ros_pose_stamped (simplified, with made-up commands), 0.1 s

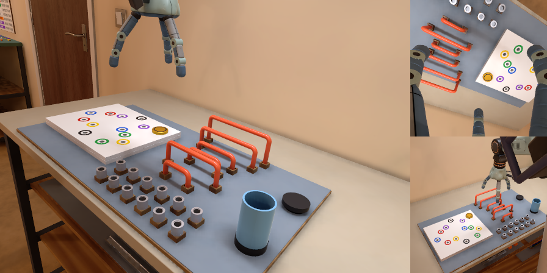R 459 10 255, 0 0 -100, 0 100 0, 142, tips 0 -82 147, 71 41 147, -71 41 147. Base. Camera 89 -476 362, 69 60 -40, 69 -72 9
pose: {position: {x: 0.4586, y: 0.0104, z: 0.2546}, orientation: {x: 0.000, y: -1.000, z: 0.001, w: 0.001}}
gripper: {position: 0.1421}
thumb: {thumb_x: 0.0000, thumb_y: -0.0818, thumb_z: 0.1467}
index: {index_x: 0.0707, index_y: 0.0407, index_z: 0.1467}
middle: {middle_x: -0.0707, middle_y: 0.0408, middle_z: 0.1467}
base: {forward: 0.0000, left: 0.0000, turn_left: 0.000}

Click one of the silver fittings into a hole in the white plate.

pose: {position: {x: 0.4572, y: 0.0090, z: 0.2552}, orientation: {x: 0.000, y: -1.000, z: 0.000, w: 0.000}}
base: {forward: 0.0105, left: 0.0174, turn_left: 0.039}
